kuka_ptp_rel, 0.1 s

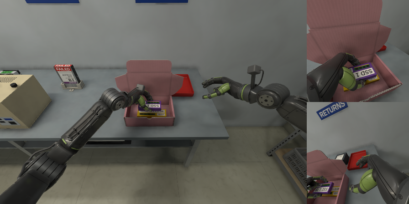R joints 42 71 -43 108 75 -31 69, 544 -256 175, 26 79 -56, 95 -31 1, 67, tips 15 6 125, 24 88 125, 6 88 125, -10 40 66, -21 39 59. L joints 44 20 -44 97 36 -63 57, 562 -11 80, 3 -57 -82, -100 4 -7, 47, tips 15 -16 124, 24 -77 125, 7 -78 125, -10 -43 56, -22 -41 51. Torso joints 371. Base. Head -3 44. Camera 105 -6 543, 72 -4 -70, -5 -100 0

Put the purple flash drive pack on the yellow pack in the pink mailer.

R: PTP_REL {A1 -0.03, A2 0.01, A3 0.00, A4 -0.03, A5 0.05, A6 0.04, A7 -0.06}
R: GRIP(67.6)
L: PTP_REL {A1 -0.87, A2 -0.09, A3 -0.25, A4 -0.78, A5 -0.49, A6 1.34, A7 -0.41}
L: GRIP(32.1)
